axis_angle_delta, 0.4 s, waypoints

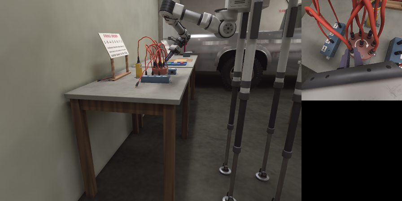R 625 -171 948, 58 35 -74, 53 -85 2, 13. Base. Camera 351 1302 1102, 26 -92 -31, -97 -26 -3

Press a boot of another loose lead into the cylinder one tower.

position: 0.0 0.0 -0.3; rotation: 0.94 0.33 0.00 0.5; gripper: 0.0
base: 0.0 0.0 0.0
